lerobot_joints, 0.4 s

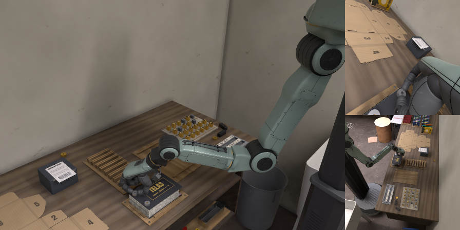R joints -62 13 92 -14 -71 23, 385 504 52, 0 0 -100, 78 63 0, 5, tips 22 39 129, 24 71 130, 8 54 76, -14 52 67. Torso joints 756. Base. Camera -426 928 899, 71 -51 -48, -57 -82 3
{"j1.pos": -61.6, "j2.pos": 13.0, "j3.pos": 92.5, "j4.pos": -14.1, "j5.pos": -71.0, "j6.pos": 23.3, "grip.pos": 4, "thumb_x.pos": 22.1, "thumb_y.pos": 38.5, "thumb_z.pos": 128.8, "index_x.pos": 24.1, "index_y.pos": 70.9, "index_z.pos": 130.3, "middle_x.pos": 8.5, "middle_y.pos": 53.6, "middle_z.pos": 75.7, "ring_x.pos": -14.2, "ring_y.pos": 52.0, "ring_z.pos": 67.4, "t1.pos": 756.4, "forward.pos": 0.0, "left.pos": 0.0, "turn_left.pos": 0.0}

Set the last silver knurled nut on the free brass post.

{"j1.pos": -68.2, "j2.pos": 17.2, "j3.pos": 86.3, "j4.pos": -31.1, "j5.pos": -82.6, "j6.pos": 56.0, "grip.pos": 0, "thumb_x.pos": 23.3, "thumb_y.pos": 44.6, "thumb_z.pos": 126.7, "index_x.pos": 25.2, "index_y.pos": 63.7, "index_z.pos": 126.8, "middle_x.pos": 8.4, "middle_y.pos": 53.6, "middle_z.pos": 76.4, "ring_x.pos": -14.3, "ring_y.pos": 52.0, "ring_z.pos": 67.4, "t1.pos": 756.4, "forward.pos": 0.0, "left.pos": 0.0, "turn_left.pos": 0.0}
